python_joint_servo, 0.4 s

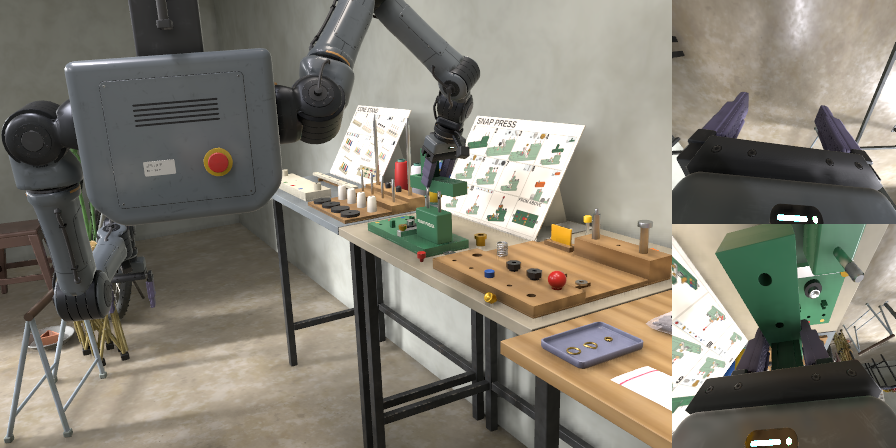R joints 143 23 114 113 52 17 121, 344 -583 947, 39 12 -91, -30 95 0, 44. L joints 7 0 -4 95 3 -102 2, 469 221 673, 0 0 -100, 0 100 0, 94. Torso joints 330. Base. Camera -1126 -71 1268, 95 -16 -26, -19 -98 -7
right.servo_j([2.495, 0.403, 1.992, 1.969, 0.911, 0.300, 2.107])
right.gripper.move(0.044)
left.servo_j([0.114, 0.000, -0.075, 1.658, 0.047, -1.772, 0.029])
left.gripper.move(0.094)
torso.move(0.330)
base.move(0.000, 0.000, 0.000)

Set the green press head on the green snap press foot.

right.servo_j([2.622, 0.233, 1.854, 2.227, 0.932, 0.319, 2.053])
right.gripper.move(0.034)
left.servo_j([0.116, 0.000, -0.078, 1.654, 0.048, -1.770, 0.030])
